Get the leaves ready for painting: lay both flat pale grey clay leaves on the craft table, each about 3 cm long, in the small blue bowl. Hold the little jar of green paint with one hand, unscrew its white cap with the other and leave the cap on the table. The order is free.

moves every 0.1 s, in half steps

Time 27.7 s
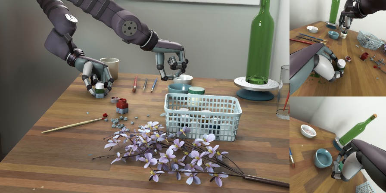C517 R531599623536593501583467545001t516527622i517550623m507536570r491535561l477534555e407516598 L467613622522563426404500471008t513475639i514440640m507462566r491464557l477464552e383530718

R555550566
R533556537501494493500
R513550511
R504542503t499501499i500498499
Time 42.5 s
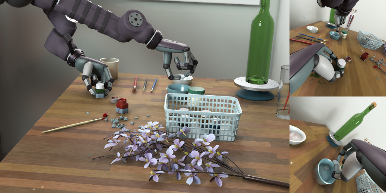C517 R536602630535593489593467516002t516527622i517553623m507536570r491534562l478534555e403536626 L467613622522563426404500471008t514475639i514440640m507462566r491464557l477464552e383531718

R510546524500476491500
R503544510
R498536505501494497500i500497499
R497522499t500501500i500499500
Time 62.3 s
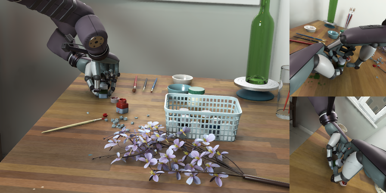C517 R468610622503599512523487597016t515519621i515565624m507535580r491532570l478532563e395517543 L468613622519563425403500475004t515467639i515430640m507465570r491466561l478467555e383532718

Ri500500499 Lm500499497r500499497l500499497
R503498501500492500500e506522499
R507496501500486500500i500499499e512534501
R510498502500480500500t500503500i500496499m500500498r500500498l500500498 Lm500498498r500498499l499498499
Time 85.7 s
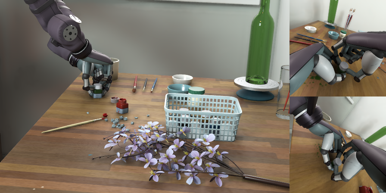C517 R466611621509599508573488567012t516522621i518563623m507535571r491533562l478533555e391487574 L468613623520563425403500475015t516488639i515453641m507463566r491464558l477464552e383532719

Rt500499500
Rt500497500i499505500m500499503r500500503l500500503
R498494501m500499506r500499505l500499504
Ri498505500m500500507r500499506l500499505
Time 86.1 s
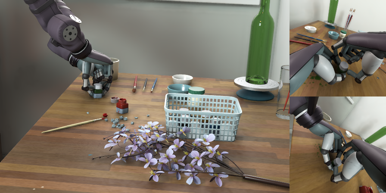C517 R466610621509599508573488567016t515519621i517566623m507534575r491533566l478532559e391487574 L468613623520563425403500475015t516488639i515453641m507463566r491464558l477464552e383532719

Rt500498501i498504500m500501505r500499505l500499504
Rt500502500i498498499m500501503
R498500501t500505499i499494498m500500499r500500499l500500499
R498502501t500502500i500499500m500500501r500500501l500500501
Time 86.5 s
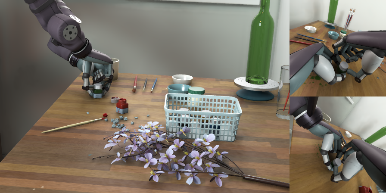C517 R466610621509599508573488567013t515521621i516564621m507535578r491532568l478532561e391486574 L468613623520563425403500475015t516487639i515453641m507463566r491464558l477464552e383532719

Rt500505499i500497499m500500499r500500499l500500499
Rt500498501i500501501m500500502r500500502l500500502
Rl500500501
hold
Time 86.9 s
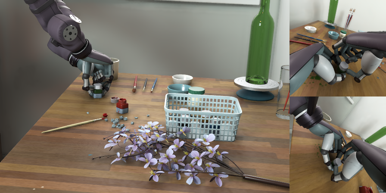C517 R466610621509599508573488567014t515520622i516564622m507535580r491532570l478532563e391487574 L468613623520563425403500475015t516487639i515453641m507463566r491464558l477464552e383532719

hold
R499498498t500499500
R501498497
Rt500499500
hold
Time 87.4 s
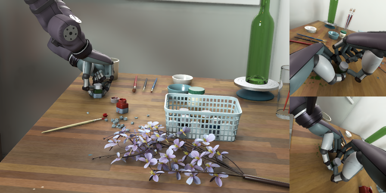C517 R466610621509599508573488567015t515519622i516564622m507535580r491532570l478532563e391487574 L468613623520563425403500475015t516487639i515453641m507463566r491464558l477464552e383532719

hold
Rt500505500i500495500
hold
Rt500503500
Rt501504499i501497498m500500499r500500499l500500499
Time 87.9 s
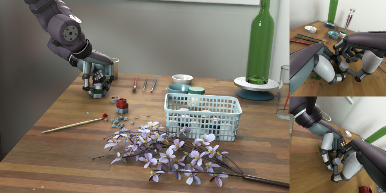C517 R466610621509599508573488567013t515520622i516562623m507535580r491532570l478532563e391487574 L468613623520563425403500475015t516487639i515453641m507463566r491464558l477464552e383532719

Rt501511497i502490495m500500496r500500496l500500497
Rt501518494i503484491 Lt501467492i506530482
R498498501t502520493i503483490m500500496r500500496l500500497
Rt502521493i504482491m500500496r500501496l500501497
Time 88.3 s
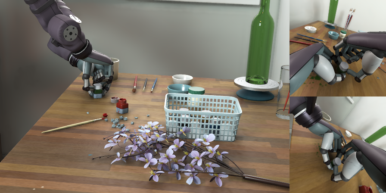C517 R466611621508599508573488567012t516521622i516561622m507535575r491532566l478532559e391487574 L468613623520563425403500475015t515487639i515453641m507463566r491464558l477464552e383532719

Rm500500496l500501497
Rm500500496r500501497l500501497
Rm500500496r500501497l500501497
Rt501521492m500500496r500501497l500501497
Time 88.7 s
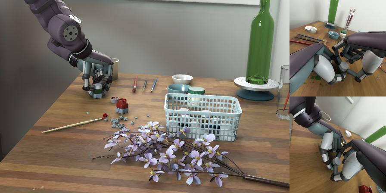C517 R466610621508599508573488567012t516521623i519561622m507535570r491534561l478533555e391487574 L468613623520563425403500474015t515487639i515453641m507463566r491464558l477464552e383532719

hold
Rm500501497r500501497l500501498
hold
Rt500511497i500490496m500501500r500500499
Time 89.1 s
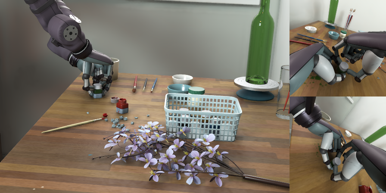C517 R466610621508599508573488567013t516521622i519561622m507536566r491535558l478534553e391487574 L468613623520563425403500474015t515487639i515453641m507463566r491464558l477464552e383532719

Rt500499500i500499500m500499502r500499502l500499501
Rt500498500i500502500
Rt500498500
hold
Ri500501500
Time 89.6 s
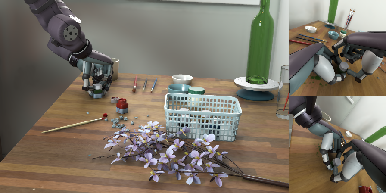C517 R466610621509599508573488567015t516519623i518563622m507535568r491534560l478533554e391487574 L468613623520563425403500475015t515487639i515453641m507463566r491464558l477464552e383532719

R498498501498496501500t500498500i500503500
R498494501496488505500i500504500
R498494501494486505500
Ri501504501
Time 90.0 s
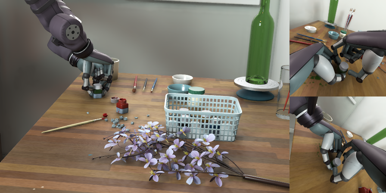C517 R466610621507600507570490570018t516517623i518565622m507535568r491534560l478533554e391488571 L468613623520563425403500475015t515487639i515453641m507463566r491464558l477464552e383532719

R498498501496494502500
hold
R499500503
hold
hold
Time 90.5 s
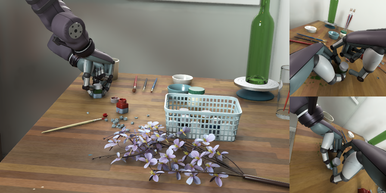C517 R466610621506600506569492572019t516517623i519566622m507535568r491534560l478533554e391488569 L468613623520563425403500475015t515487639i515453641m507463566r491464558l477464552e383532719

Ri500502501 Lt504467492
Rt499503499i496502500m500500511r500498510l500498509
Rt499507498i497497498m500500509r500499508l500499507
Rt499504499i497500500m500500509r500499508l500499507
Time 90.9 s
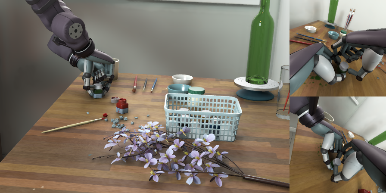C517 R466610621506600506568492572013t515521621i516565621m507535577r491532568l478532561e391489569 L468613623520563425403500475015t516487639i515453641m507463566r491464558l477464552e383532719

Rt500506499i500496499m500501500r500501500l500501500
Rt500499500i500499501m500500502r500500501l500500501
Rt501503499i501495499m500500498r500500498l500500498
Rt500497500i499501501m500500502r500499502l500499502
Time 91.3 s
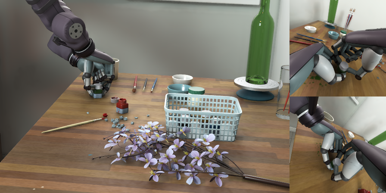C517 R466610621506600506569492572011t516523621i516562622m507535578r491533568l478532561e391489569 L468613623520563425403500475015t516487639i515453641m507463566r491464558l477464552e383532719

hold
Rt500496501i500502502l500500502
Rt500498500i500502501
Rt500500501
Rt500501500
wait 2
Rt501505500i500495500
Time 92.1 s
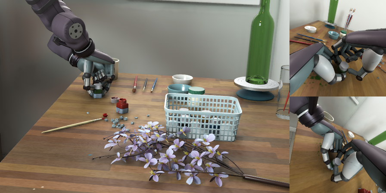C517 R466610621506600506569492572015t515520622i516564623m507535580r491532570l478532563e391489569 L468613623520563425403500475015t516487639i515453641m507463566r491464558l477464552e383532719

hold
Ri501495500
Rt500501499i501497498r500500499
Rt500509497i502490494m500500497r500501497l500500497
Rt501516494i503483490m500500496r500500496
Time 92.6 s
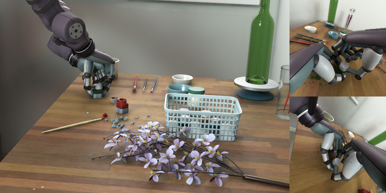C517 R466610621506600506569492572010t516523621i516561622m507535579r491532569l478532562e391489569 L468613623520563425403500475015t516487639i515453641m507463566r491464558l477464552e383532719

Rt501518494i503482490m500500496r500500496l500500497
Rt502519494i504481491m500500496r500500496l500501497
Rm500500496r500501496l500501497
Rm500500496r500501497l500501497
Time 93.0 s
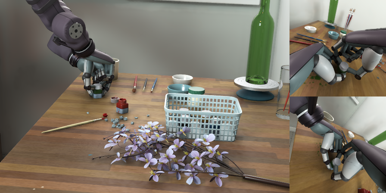C517 R466610621506600506569492572009t517523622i518560623m507535573r491533564l478533558e391489569 L468613623520563425403500475015t516488639i515453641m507463566r491464558l477464552e383532719

Rm500500496r500501497l500501497
Rt500519493m500500496r500501497l500501497
R495500503500496500500
R496504505500484500500i501481489m500501497r500501497l500501497 L500498500500506500500
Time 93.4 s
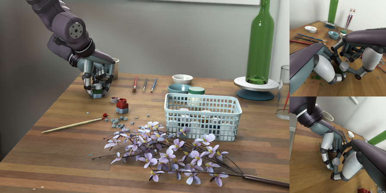C517 R466610621506600506569492572009t517523622i519560623m507535569r491534560l478534554e391489569 L468613623520563425403500475015t516488640i515453641m507463566r491464558l477464552e383533719

R496506505500472500500 L502498499500510500500t502467492i506529483
R497506504500460500500 L503500496500514500500
R498504501500456500500t501519493m500501499r500502499l499501499 L503498496500516500500
R500502500500452500500 L503498496498516501500
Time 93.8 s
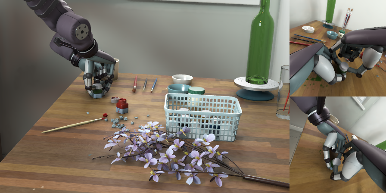C517 R466610621504600506555493583010t518523621i518560623m507537567r491535558l478535552e392499554 L468613623516563424402501480015t517488640i515454640m507463566r491464558l477464552e383531718

R500502500502452499500 L503498496498518501500
R500502500502450499500 L501498497498518501500t500466491i506528484
R497500499503452501500 L501498497500518500500
R496500500503464501500 L501498497
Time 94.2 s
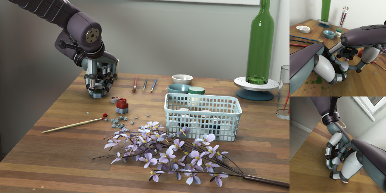C517 R467610621503600507532493594009t521524621i518560623m507537566r491536557l477535552e393517541 L468613623509563423401500489015t518489640i515454640m507463566r491464558l477464552e384528715

R496500502 Lt498466491
R496500502500490500500 L499498498
Rt494517494
hold
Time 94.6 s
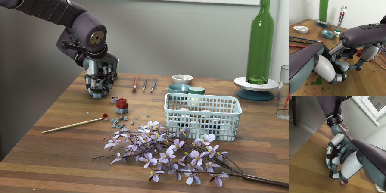C517 R467610621502600508525492597009t522525621i518560623m507537566r491536557l477535552e394522539 L469613623507563423400501491015t519489640i515454640m507463566r491464558l477464552e384528714

Lt496466491
R495500503500492500500e503520496 L499498498500504500500
R495502503500484500500e504534495 L499498498500508500500
R496502502500476500500 L499498498500512500500
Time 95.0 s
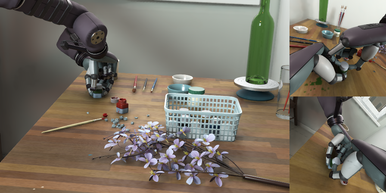C517 R467610621502600508522492597009t522525621i517560623m507537566r491536557l477535552e394523539 L469613622507563423400501492015t519489640i515454640m507463566r491464558l477464552e384528714

R497502504500472500500 L501498497498514501500
R497502504500474500500 L501498497499514503500
R496502505500480500500 L499498498t494466491
Rt492517494
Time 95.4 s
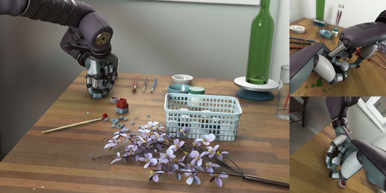C517 R468610621501600508512492599009t524525621i517560623m507537566r491536557l477535552e395529539 L469613622503563422400500496015t520489640i515454640m507463566r491464558l477464552e385526712

hold
L497498499500504500500
Rt490516494i503481488
Lt492466491
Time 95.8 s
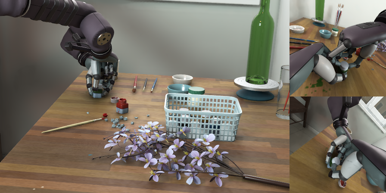C517 R467610621501600508510491599008t524525621i517560623m507537566r491536557l477535552e396529539 L469613622502563422400500497015t520489640i515454640m507463566r491464558l477464552e385526712

hold
R495502503500482500500 L499498498500508500500
R496502505500468500500 L499498498500510500500
R496502505500468500500t489516495i504480488 L499498498500510500500
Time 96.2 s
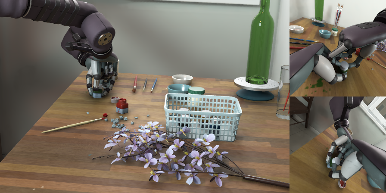C517 R467610621501600509504491600008t524525621i516560623m507537566r491536557l477535552e396531540 L469613622501563422400500499016t520489640i515454640m507463566r491464558l477464552e385526711

Lt491465491
hold
R493502504498492501500
Rt488516494i504480487
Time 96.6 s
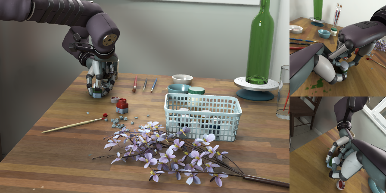C517 R467610621500600509496491600008t523526621i516560623m507537566r491536557l477535552e398533541 L469613622500563422400500500016t519489640i515454640m507463566r491464558l477464552e385526711

Lt490465491
hold
R493504504498488501500
R491504505498472501500
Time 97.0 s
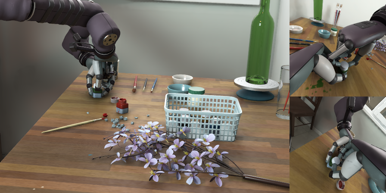C517 R468610621500600509496491600008t523526621i516560623m507537566r491536557l477535552e398533541 L469613622500563422400500500016t519489640i515454640m507463566r491464558l477464552e385526711

R491504505500466500500 Lt489465491i506529484
R489502506499470498500t487516494i504479486
R490502503
hold
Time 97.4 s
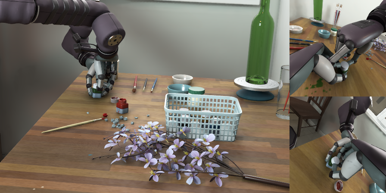C517 R468610621499600509485491598009t522525621i520560624m507537566r491536557l477535552e399536544 L468613622501563422400501500016t519489640i515454640m507463566r491464558l477464552e385526712

R487504505i500480487
Ri498482489 Lt502469493i507534479
R488504504495490496500t502512496i498486492 Lt506472494i508537477
R490502503495500496500t503504499i501494497 L500504500503502505500
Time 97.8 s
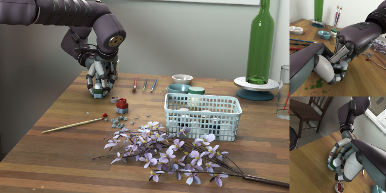C517 R467610622497599510483490598007t506526621i517559622m507537566r491536557l477535552e400537544 L469613622502562421400502500014t513485639i515450643m507462566r491464558l477464552e384528713

R491500500495510496500t503498501i504500500 L496502500505492504500
R489500501496512497500t502496500i504502500
Rt501495500i503504500 L496500500503494505500t503469493i507534479
Rt504494500i499507500m500498506r500498505l501498505
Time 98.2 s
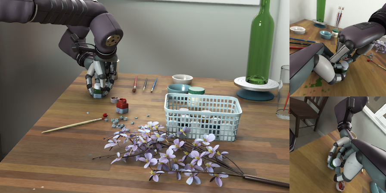C517 R467610621498600509490491599012t508522622i520560622m507537566r491536557l477535552e398535542 L469613622505562422400502495014t515486639i515451642m507463566r491464558l477464552e384529715

Rt506496500i498508500m500497509r500498506 L498502501
Ri496507500m500498509r500498506l500499507
R495498507498500496500t503500500i496506501m500500507r500499507l500499506
R495496507498518496500i496506501m500501505r500498506l500498505 L495500496504496503500
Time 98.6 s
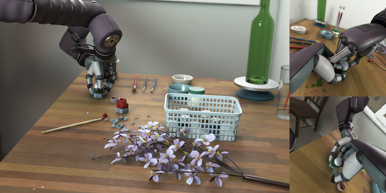C517 R466611621498600509489491599017t514518622i517565622m507534576r491534565l477533559e398534542 L469613623504562421400501495014t515486639i515452642m507462566r491464558l477464552e384528714

R494494505497544499500i496505501r500498505e479458477 L494500497503490501500
R495494503497570499500t501500500l500499502 L491500496503486501500
R496496502497588499500i497504501l500500501 L489500497503486501500
R496498502499582498500i497503501 Lt503467492i506532480
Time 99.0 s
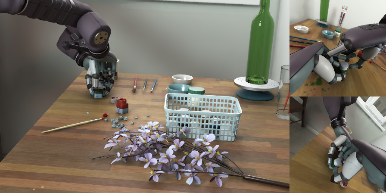C517 R466610621501600508520492598019t515518622i515569623m507535579r491532570l478531563e394524539 L469613623509562422401500489015t516487639i515452642m507462566r491464558l477464552e384528715

R496496500499566498500i497500501m500500501
R496496497502550499500i498499501
R497498499500542500500i499497500
R496500500500538500500i500497499
